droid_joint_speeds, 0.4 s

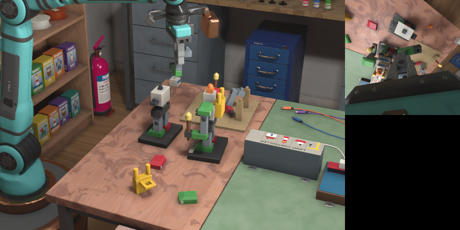R joints 20 5 80 3 94 -36, 666 -211 281, 4 5 -100, -27 96 4, 20. Camera 607 -1789 937, 2 88 -48, 100 -3 0

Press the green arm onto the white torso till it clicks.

[0.36, -0.16, 0.31, 0.10, -0.12, -1.59, 1.00]
